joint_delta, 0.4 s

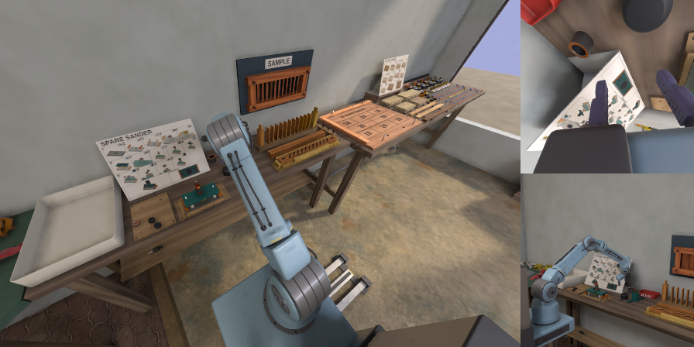R joints -2 52 -24 74 41 54 41, 754 -67 123, 42 24 -88, -90 23 -37, 56. Torso joints 527. Base. Camera 10 141 686, 61 -38 -70, -53 -85 0

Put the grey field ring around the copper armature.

R538575500404643506706500
